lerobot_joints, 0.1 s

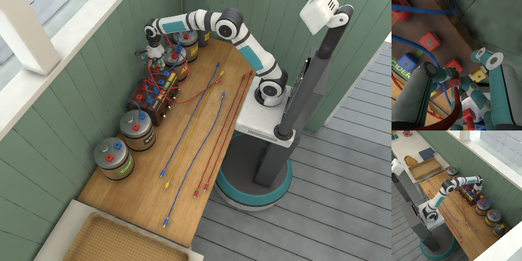R joints 1 38 77 1 59 90, 715 -4 234, 9 2 -100, -3 -100 -2, 9, tips 0 -18 145, 47 -15 151, 6 8 146, -6 8 146, -43 -14 150. Torso joints 667. Base. Camera 66 958 1395, 20 -47 -86, -92 -38 0
{"j1.pos": 0.9, "j2.pos": 38.4, "j3.pos": 77.3, "j4.pos": 1.4, "j5.pos": 59.1, "j6.pos": 90.3, "grip.pos": 6, "thumb_x.pos": 0.0, "thumb_y.pos": -17.5, "thumb_z.pos": 145.0, "index_x.pos": 47.1, "index_y.pos": -15.1, "index_z.pos": 151.1, "middle_x.pos": 5.9, "middle_y.pos": 7.6, "middle_z.pos": 146.1, "ring_x.pos": -6.3, "ring_y.pos": 8.1, "ring_z.pos": 145.8, "little_x.pos": -43.0, "little_y.pos": -14.0, "little_z.pos": 150.1, "t1.pos": 666.8, "forward.pos": 0.0, "left.pos": 0.0, "turn_left.pos": 0.0}

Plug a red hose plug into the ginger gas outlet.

{"j1.pos": 0.9, "j2.pos": 38.9, "j3.pos": 78.0, "j4.pos": 1.5, "j5.pos": 57.9, "j6.pos": 90.2, "grip.pos": 15, "thumb_x.pos": 0.0, "thumb_y.pos": 15.4, "thumb_z.pos": 119.1, "index_x.pos": 47.6, "index_y.pos": -15.0, "index_z.pos": 151.4, "middle_x.pos": -13.5, "middle_y.pos": -18.2, "middle_z.pos": 119.6, "ring_x.pos": 12.2, "ring_y.pos": -16.9, "ring_z.pos": 120.3, "little_x.pos": -42.7, "little_y.pos": -13.8, "little_z.pos": 150.0, "t1.pos": 666.8, "forward.pos": 0.0, "left.pos": -0.2, "turn_left.pos": 0.0}
